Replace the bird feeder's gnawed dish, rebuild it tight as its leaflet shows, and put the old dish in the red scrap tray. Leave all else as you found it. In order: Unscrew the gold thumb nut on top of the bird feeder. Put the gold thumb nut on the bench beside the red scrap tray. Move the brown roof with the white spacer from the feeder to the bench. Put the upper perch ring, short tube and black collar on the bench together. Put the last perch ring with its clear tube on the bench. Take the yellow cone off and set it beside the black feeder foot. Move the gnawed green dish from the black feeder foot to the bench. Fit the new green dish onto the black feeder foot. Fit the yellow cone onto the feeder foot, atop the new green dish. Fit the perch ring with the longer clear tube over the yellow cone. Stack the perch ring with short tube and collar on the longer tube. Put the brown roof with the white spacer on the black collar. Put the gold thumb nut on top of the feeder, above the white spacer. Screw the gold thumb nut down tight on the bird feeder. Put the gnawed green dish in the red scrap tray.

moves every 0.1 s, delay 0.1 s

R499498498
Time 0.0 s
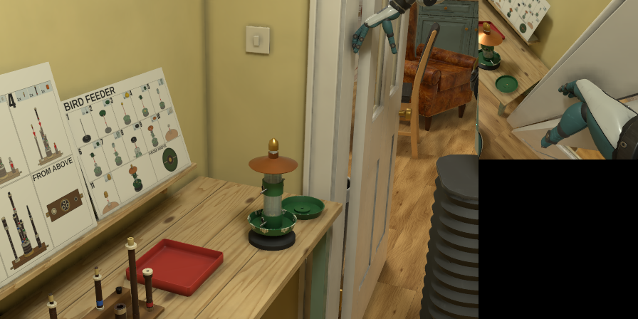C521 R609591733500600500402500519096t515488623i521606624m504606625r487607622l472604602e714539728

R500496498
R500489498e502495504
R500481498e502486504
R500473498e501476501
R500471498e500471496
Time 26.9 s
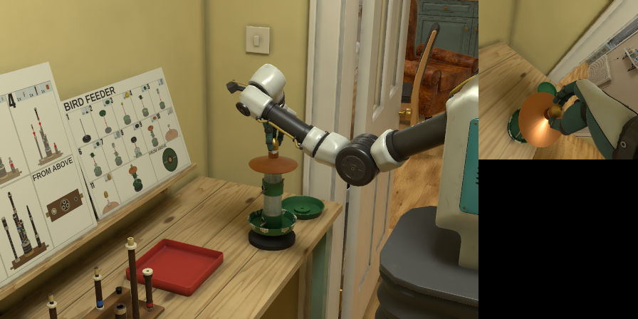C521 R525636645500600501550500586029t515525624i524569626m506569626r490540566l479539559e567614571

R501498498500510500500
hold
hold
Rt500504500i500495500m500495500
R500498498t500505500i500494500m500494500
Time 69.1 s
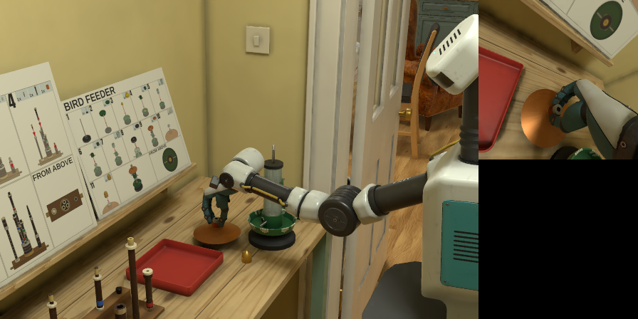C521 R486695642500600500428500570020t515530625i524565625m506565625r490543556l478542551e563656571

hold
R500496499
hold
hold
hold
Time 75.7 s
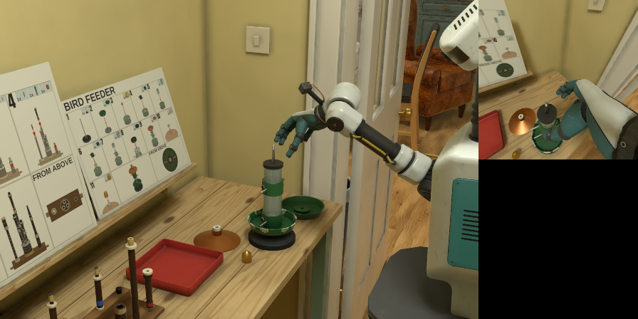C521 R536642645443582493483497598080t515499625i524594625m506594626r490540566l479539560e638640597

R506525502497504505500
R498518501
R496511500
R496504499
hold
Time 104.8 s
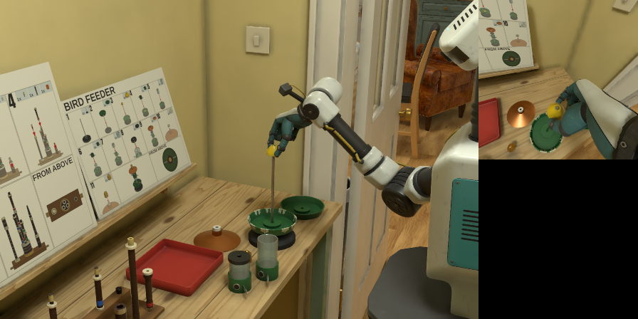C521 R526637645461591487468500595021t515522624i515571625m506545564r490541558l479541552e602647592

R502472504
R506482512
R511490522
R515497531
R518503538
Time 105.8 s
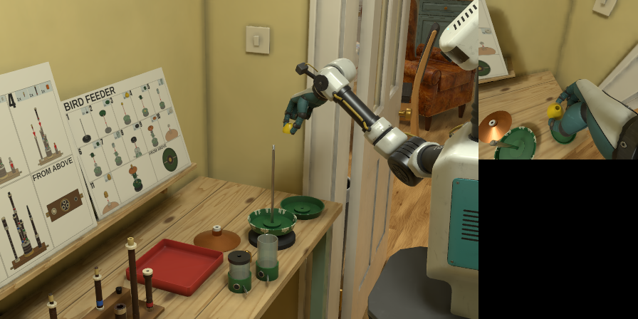C521 R541636678461591485467501594021t515522624i515571625m506545564r490541558l479541552e609632603

R530521544502501500500
R531523537
R530524525
R529524513
R526525500
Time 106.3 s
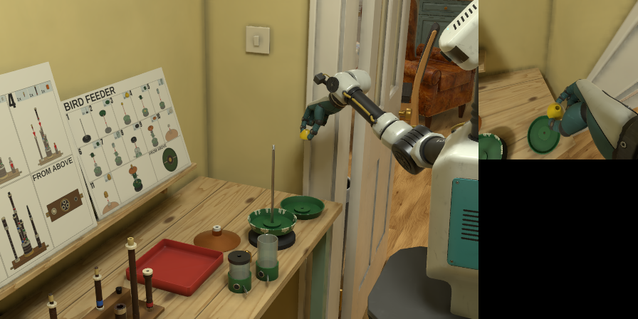C521 R556649694461591487468500595021t515522624i515571625m506545564r490541558l479541552e614627606

R523527487
R517528476
R508529468
R500529463
R492531457
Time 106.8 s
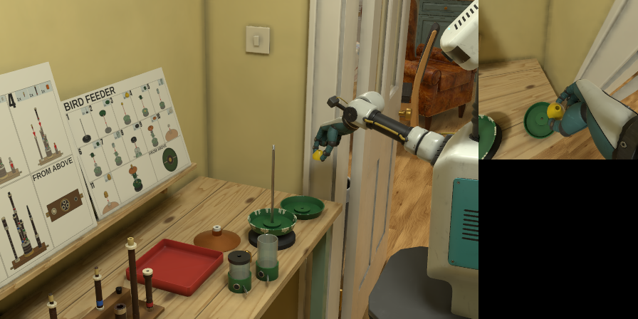C521 R563664683461591488468499595021t515522624i515571625m506545564r490541558l479541552e639631602

R487531454
R481531452
R479531454
R480535460
R483539468
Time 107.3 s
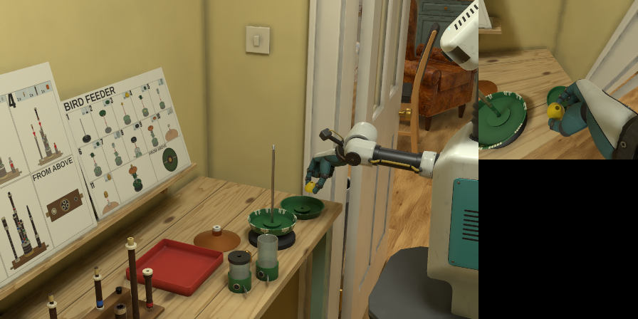C521 R554681661461591488468499595021t515522624i515571625m506545564r490541558l479541552e645642594

R488541477
R493539486
R497534493
R499526497
R500518498
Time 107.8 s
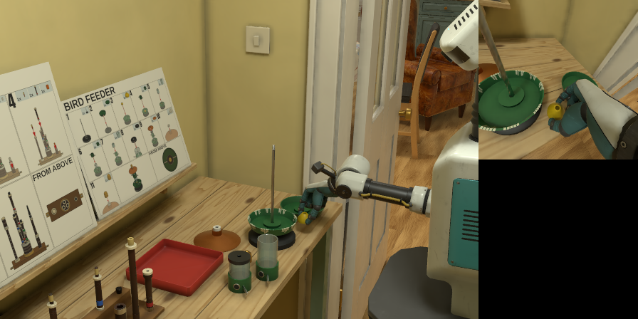C521 R550700655461591487468500595021t515522624i515571625m506545564r490541558l479541552e638657584

R500510499
R501504499
hold
hold
hold
R500501499
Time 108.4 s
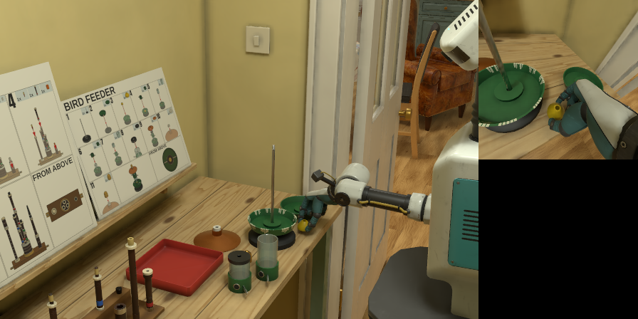C521 R550703655461591487468500595021t515522624i515571625m506545564r490541558l479541552e637658583

R500505499
R500507499
R500505499
R500503499
hold
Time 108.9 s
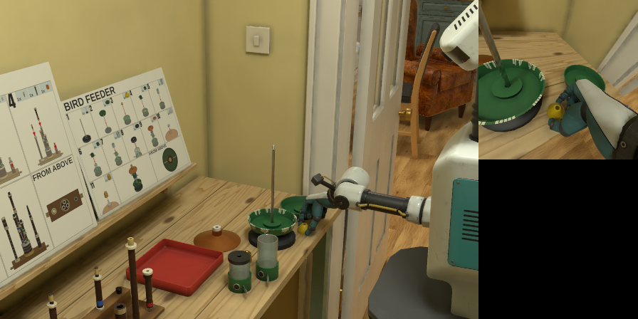C521 R550706655461591487468500595021t515522624i515571625m506545564r490541558l479541552e636660582

hold
Rt501507499r500501499
hold
hold
R499499498
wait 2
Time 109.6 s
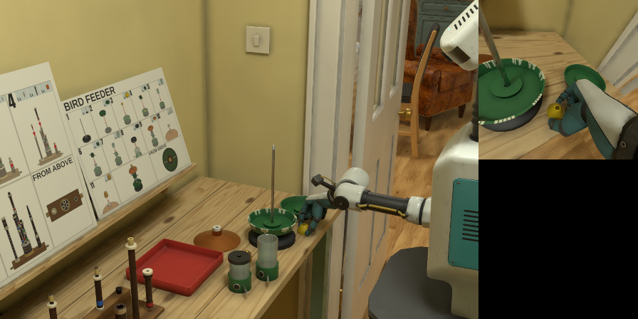C521 R550706655461591487468500595020t515523624i515571625m506545564r490542557l479541552e636660581

hold
Rt500505499i500495499
Rt500502500i500498500
Rt500499500i500501500
R500498499t500496500i500503500
R501496500t500495500i500505500
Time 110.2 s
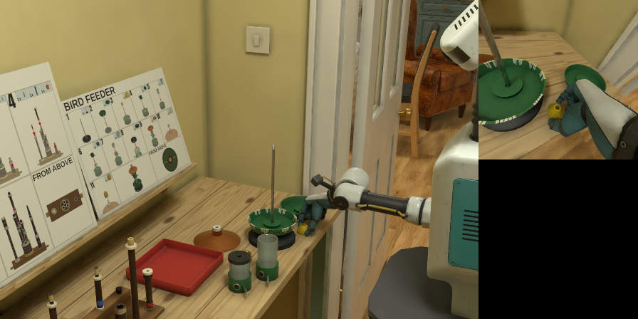C521 R550706655461591487468500595022t516522624i515573626m506545564r490542557l479541552e636660581

R503492500t500488500i501511500m500499504r500499504l500498502
R506485501t500491500i500508500m500500506l501497503
R508480501t500495500m500500506l500499505
R508476500501500500500m500500505r500500502l500500504
R507476498502499500500m500499504r500500502
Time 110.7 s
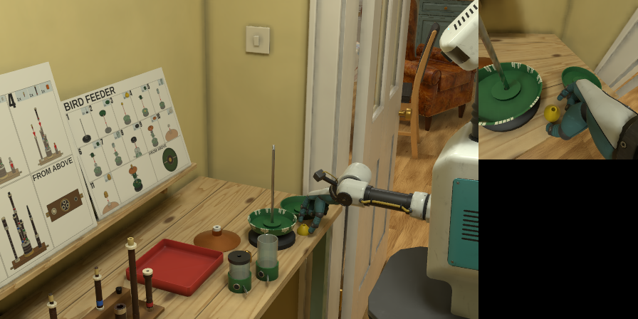C521 R552701656461591488468499595037t515511624i515583626m506544571r490541561l479539556e641655585

R505481496503499499500r500500502l501500502
R502488495r500500502
R500494496501500500500r500500502
R500497498r500500502l500500501
hold
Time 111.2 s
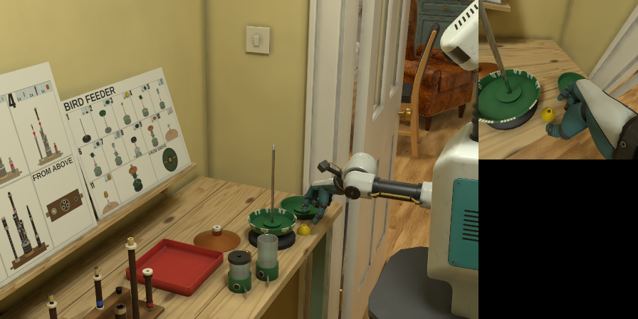C521 R554695654462592490468497595037t515511624i515583626m506543574r490541564l479539559e646652586

Rr500499501
Rr500499501
Rt500499500i500501500m500500501
Rt499494501i502507501m499501512
Rt499486501i505514501m498510532
Rt500481499i506519499m499538546
Rt501484498i506515498m501559536
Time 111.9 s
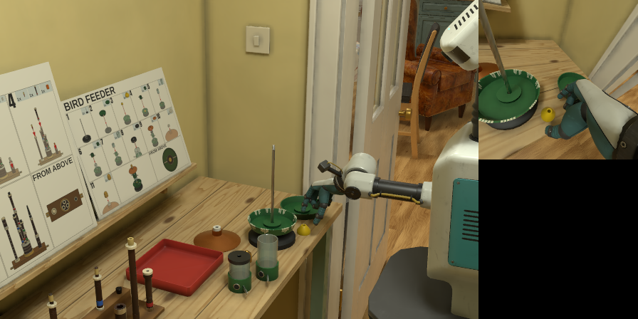C521 R554695654462592490468497595055t514501625i518594627m505548599r490540566l479539560e646651587

Ri504508498m502545516
Rt500496499m502527502
Rm500510500
hold
R500497498501500500500t500511501i500488501m500489500
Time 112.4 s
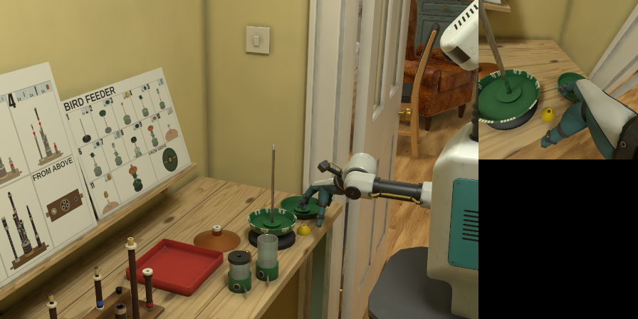C521 R554695654462592490468497595096t515488623i523606624m506605626r490540566l479539560e646651587

R499495496502500500500m500489499
R498492493505499500500t500514501i500488500m500489500
R497488489507499499500t500512500i500490500m500488500
R496484483509498499500t500512500i500488500m500488500
R494480479512498499500t500512500i500489500m500488500
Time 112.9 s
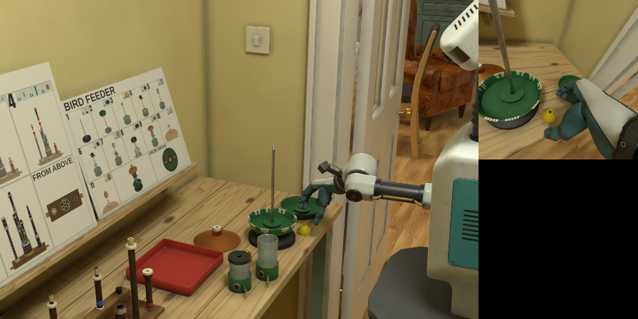C521 R553692652463593497467490594066t515506625i523587626m506588625r490540566l479539560e648652585

R493478474515497499500t500511500i500489500m500488500
R492476470517497498500t500510500i500488500m500488500
R491476467519497498500t500509500i500488500m500488500
R490478466519497498500t500509500i500494500m500495500
R489483465519497499500t500503500i500497500m500496500
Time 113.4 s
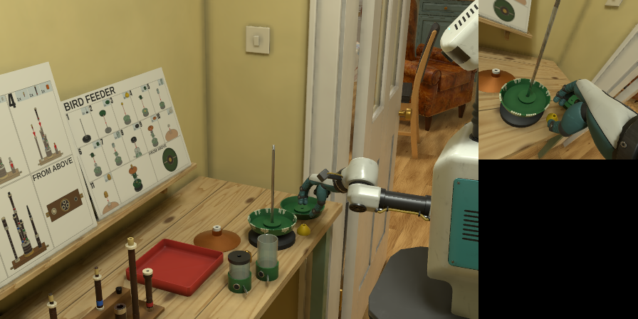C521 R549680639465591521462465585032t515522625i523569626m506569626r490540566l479539560e648661574

R489488464518497498500m500499500
R489495465517497498500t500504499i500496499m500496499r500500499l500500499
R489502470515497499500t500501500i500499500m500499500r500501500l501500500
R489508479512498499500t500502500r500500501
R489513488509498499500r500500501
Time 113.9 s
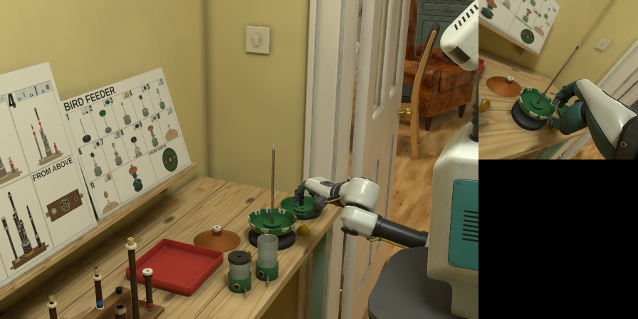C521 R544677624466582545457443570024t515526624i523566625m506566625r490541566l479539559e639676550

R490514496506499500500m500501500
R493512501
R496506502
R498501501500499500500
hold
